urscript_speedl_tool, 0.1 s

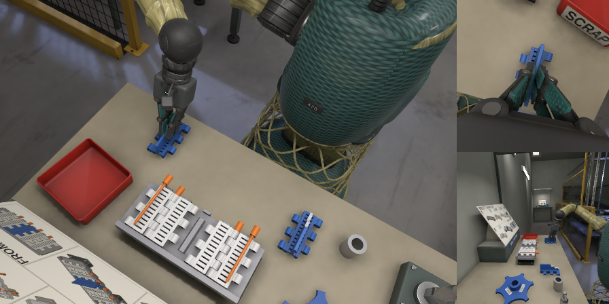R -86 714 460, -14 95 -29, -90 0 44, 6. Camera 762, 7 87 49, 100 -8 0

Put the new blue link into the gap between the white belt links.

speedl(in_tool([0.020, 0.000, -0.045, 0.00, 0.00, 0.00]), a=5)
rq_move(255)
